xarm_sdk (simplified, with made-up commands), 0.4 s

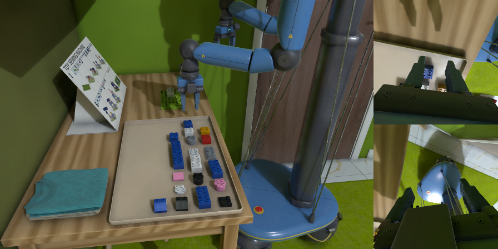R 326 -266 158, 0 1 -100, -63 -78 0, 94. L 407 188 66, 1 0 -100, -94 -34 -1, 41. Base. Camera 194 1153 574, 20 -84 -51, -98 -22 -2
right.set_servo_cartesian([326.4, -266.2, 157.8, -179.9, 0.4, -38.9])
right.set_gripper_position(850)
left.set_servo_cartesian([406.9, 188.0, 66.1, -179.6, -0.4, -70.2])
left.set_gripper_position(374)
base.move(0.0, 0.0, 0.0)

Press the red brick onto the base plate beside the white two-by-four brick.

right.set_servo_cartesian([326.4, -266.4, 157.6, -179.9, 0.3, -38.9])
left.set_servo_cartesian([356.6, 268.1, 69.9, -179.8, 0.1, -69.6])
base.move(-0.1, -0.1, 0.0)
